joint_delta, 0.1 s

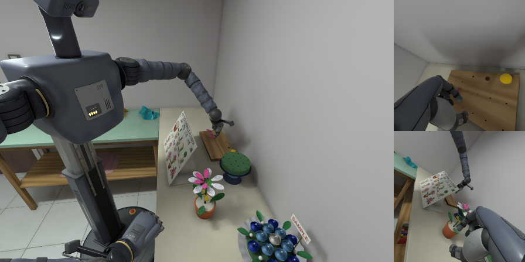R joints 79 61 -113 96 -18 44 71, 441 -181 251, 0 42 -91, 0 91 42, 18, tips 15 24 124, 15 70 125, 6 44 74, -10 40 66, -22 39 59. L joints 76 68 -116 86 52 -71 120, 440 560 159, -12 -1 -99, -9 -100 2, 11, tips 15 -28 124, 16 -66 126, 7 -43 74, -10 -40 66, -21 -39 59. Torso joints 874. Base. Camera 664 -408 802, -30 79 -53, 92 38 5

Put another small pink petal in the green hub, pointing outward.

R497498501497501500497499t500500500i500500500m500500500r500500499l500500500 L488489493434561470574499t500500500i500501500m500500499r500500500l500500499 T502 B500500500
